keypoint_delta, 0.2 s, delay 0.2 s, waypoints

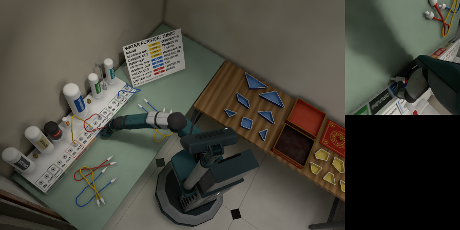R -244 1563 686, -31 65 70, -48 53 -70, 7, tips 18 30 107, 18 62 107, 6 42 70. Base. Camera 1580, 10 89 45, 99 -11 0

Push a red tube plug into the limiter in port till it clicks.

R499501500504496504497503494t499497500i499505500m500502506 B500500500
